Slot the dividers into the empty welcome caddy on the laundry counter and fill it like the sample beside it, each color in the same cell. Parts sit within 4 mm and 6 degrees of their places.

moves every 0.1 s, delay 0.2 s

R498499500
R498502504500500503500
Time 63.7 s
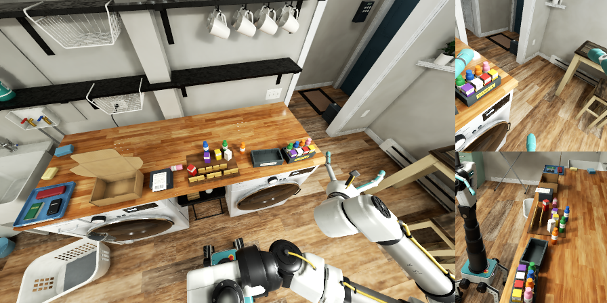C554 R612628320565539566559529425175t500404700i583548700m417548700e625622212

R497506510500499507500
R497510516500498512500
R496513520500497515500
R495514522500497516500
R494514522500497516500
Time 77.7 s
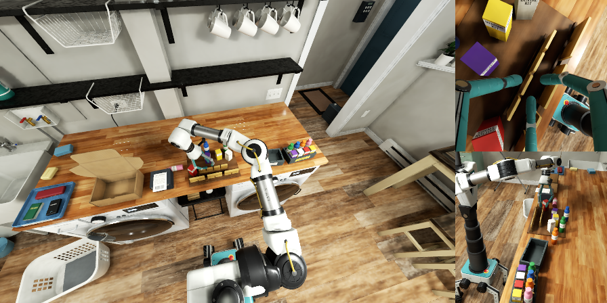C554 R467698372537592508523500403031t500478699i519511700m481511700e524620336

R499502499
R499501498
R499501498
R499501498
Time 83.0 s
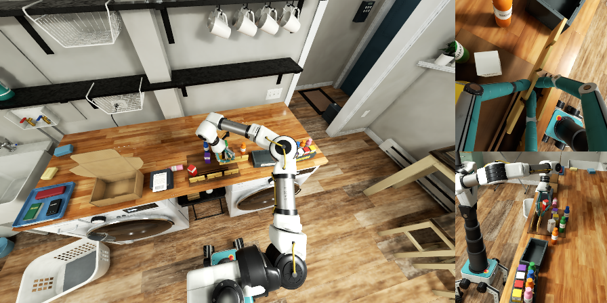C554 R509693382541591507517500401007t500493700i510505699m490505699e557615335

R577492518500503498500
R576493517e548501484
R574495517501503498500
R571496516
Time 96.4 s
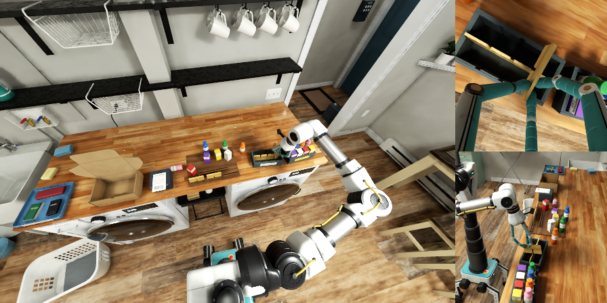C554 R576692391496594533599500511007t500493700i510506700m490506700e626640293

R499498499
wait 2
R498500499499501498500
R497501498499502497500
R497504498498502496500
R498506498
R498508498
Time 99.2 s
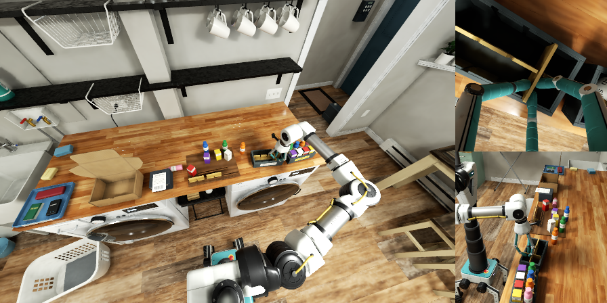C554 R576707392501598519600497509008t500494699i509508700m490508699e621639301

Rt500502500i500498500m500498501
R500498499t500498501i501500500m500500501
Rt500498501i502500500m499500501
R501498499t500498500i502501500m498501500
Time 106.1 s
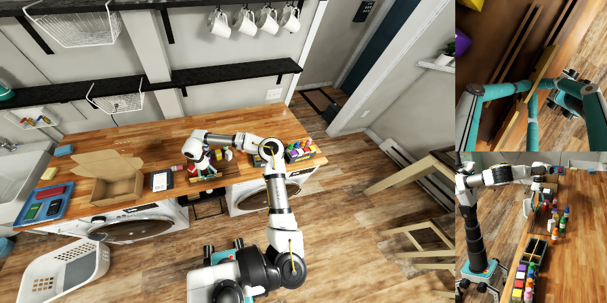C554 R470709360521598504523499403008t500495699i510508699m490508700e541621339

hold
hold
R499493498
R500485497
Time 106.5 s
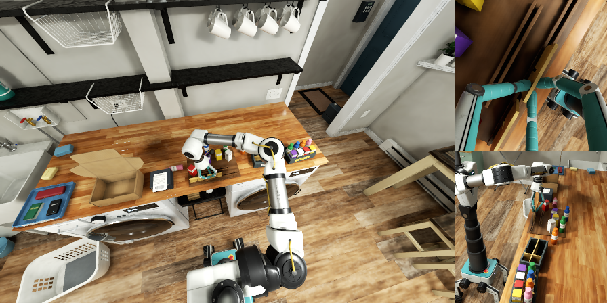C554 R470709360521598504523499403007t500494700i510506700m490506700e541621339

R502474498501496501500
R507467499501491501500
R522467504500484502500
R539472510500479502500
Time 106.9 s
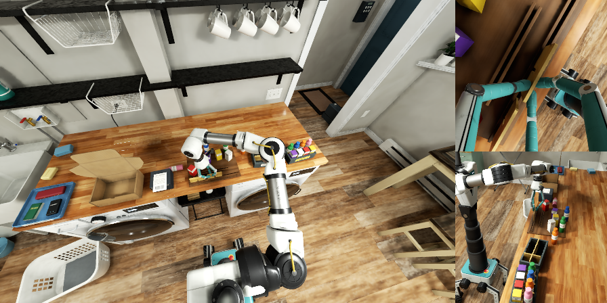C554 R471704360520598505525500403007t500494700i510506700m490506700e543618338

R555479515500476502500
R564484517501474502500e570498488
R568487518501473501500e573500484
R569488518502473501500
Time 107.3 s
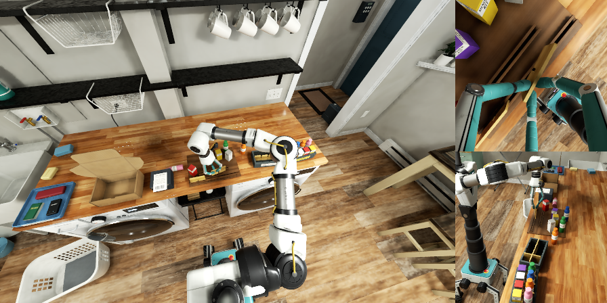C554 R485696364516598510547501412007t500494700i510506700m490506700e559616335

R569489518502473500500
R570490519502473500500
R570490519502473499500
R571491519503473499500
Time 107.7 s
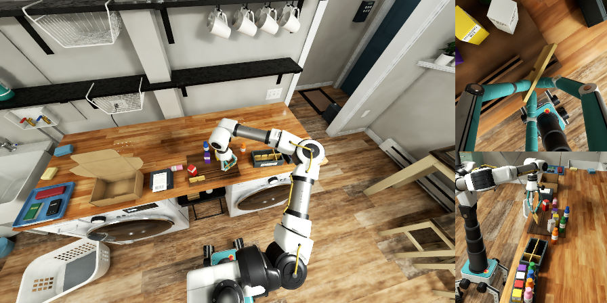C554 R505692370511598515570503429007t500494700i510506700m491506700e580617329

R571490519503473498500e563517466
R571491519504473498500e559517463
R570491519504473498500
R569492519504473497500
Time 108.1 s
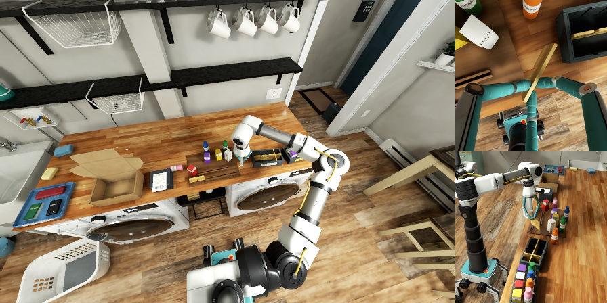C554 R526690377507598521587505452007t500494700i510506700m491506700e599622319

R568494518505473497500
R566496518505473497500
R562499516505474497500
R556502514505475496500
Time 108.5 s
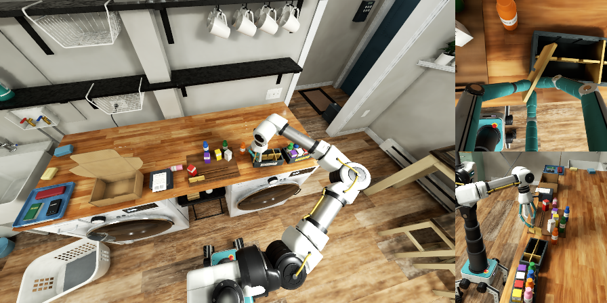C554 R544688383503597526597504475007t500494700i510506700m491506700e613628308

R545506512505479496500
R534509509505482497500
R521509505503487498500
R511509502502491498500
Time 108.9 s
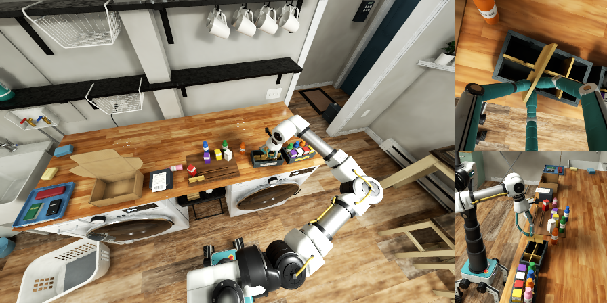C554 R560689388498595531600502500007t500494700i510506700m491506700e621635300

hold
R501503499
R500500499501499500500
hold
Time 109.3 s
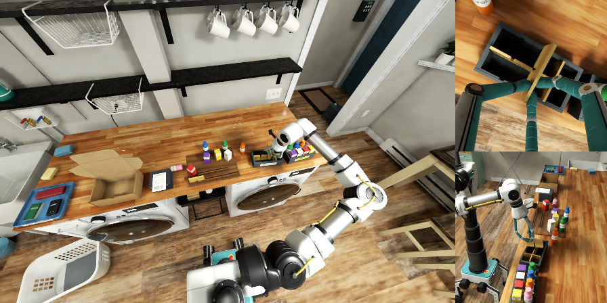C554 R564692389497595533600500510007t500494700i510506700m491506700e622637298

hold
hold
R497501499500501498500e498497502
R496503500500502496500e496493504
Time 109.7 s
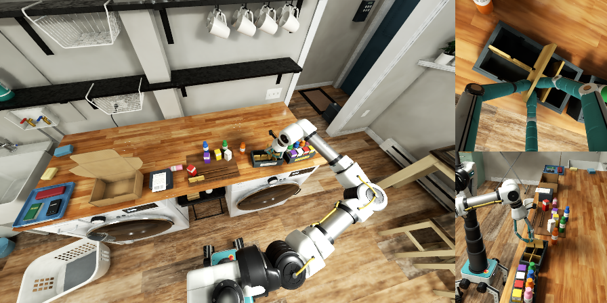C554 R565692389496594533599500510007t500494700i510506700m491506700e623637298

R495505500e496496505
R496507500500502497500e498499503
R498508498
R499509498
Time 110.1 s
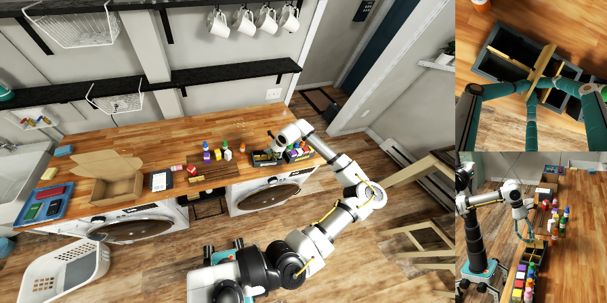C554 R564694390500594533600497508007t500494700i510506700m491506700e622636299

R500508497
R500508497t500504499i499499500m500498499
R500508498499500500500t500505498i499498500m500497498
R500508500498500500500t500507497i499497500m501496497
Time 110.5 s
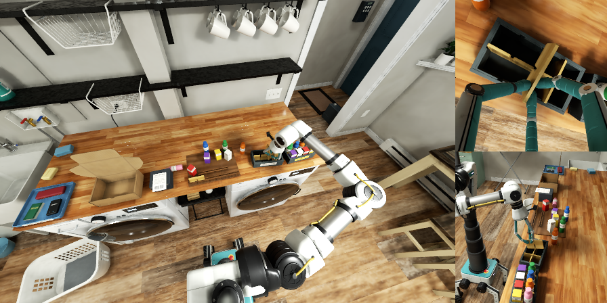C554 R564696390501594533600496508008t500494700i509508700m490507700e622636300

R499507503494500500500t500509496i500494499m502493497
R498507505491500499500t500511495i500491498m503491497
R497510507490500499500t500512495i501488498m504489498
R497513509490500499500
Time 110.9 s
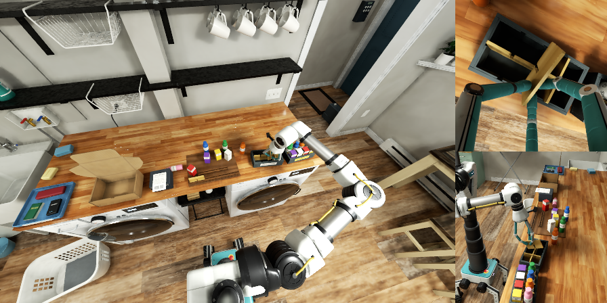C554 R564698390501596529600497508008t500495698i509508700m489508699e620636302

R498518506
R499518501
R500518497
R500516497
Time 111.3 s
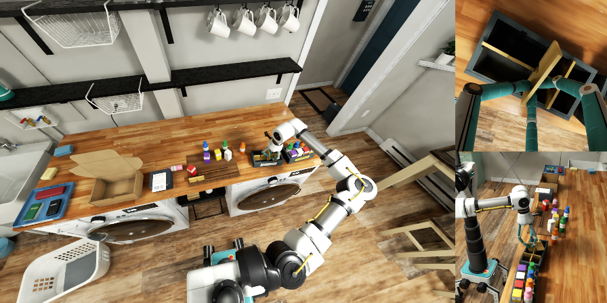C554 R564703391502598520600497508007t500494698i510507700m490507699e617636305

R499512498
Rt500503500i500498500m501497500
Rt500505501i499497500m500495501
Rt500506501i499495500m499493502
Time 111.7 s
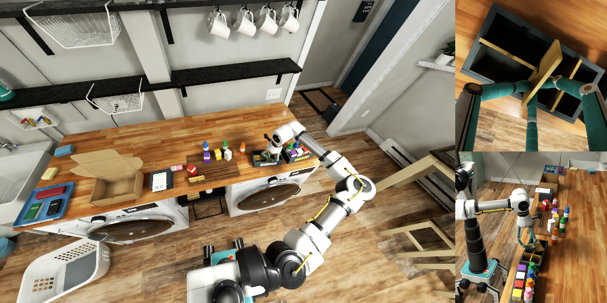C554 R564706391502598521600496508007t500494698i510507700m491508699e618637306

Rt500509499i498493499m499491501
Rt500511497i498492499m499490500
R499500499t500509497i498493499m501494499
Rt500503499i499498500m500497500
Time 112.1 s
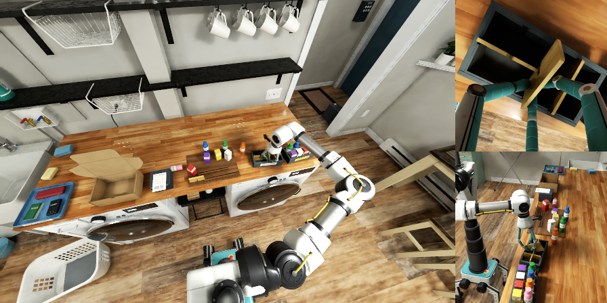C554 R564708391502598521600497508008t500493701i510507701m491508702e618638306

R500500499t500499500i501501500m500501500
Rt500498500i502501500m498501500
R501500499t500498500
R501499499t500498500i503501500m497501500
R501497498t500494499i505502499m494502499
R501492499t500494499m494502499
R500486498501500500500t500497499m494501499
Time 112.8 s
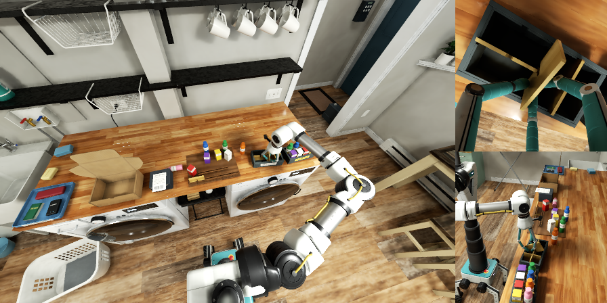C554 R565708391502598520600497509013t500489701i512509700m490508701e618638306

R500480495505500500500t500500499i505501500m494500500
R500477491510500501500i505500501m497499500
R500480487515500501500i500499500m503498500
R501483484519500502500i497498500m504498500
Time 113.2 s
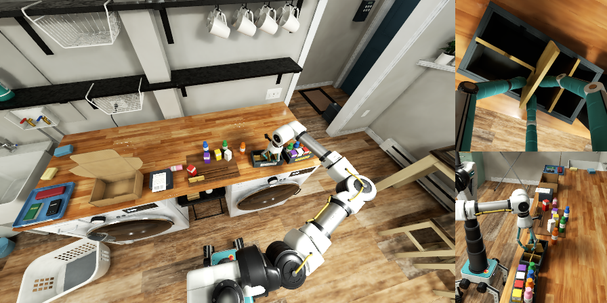C554 R565704390502597523600496508021t500486700i516510699m484509699e619637303

R500486483520500502500i495498500
R500489485518500502500i496498500
R498491489514500502500m501500500
R496494492509500501500t500501500
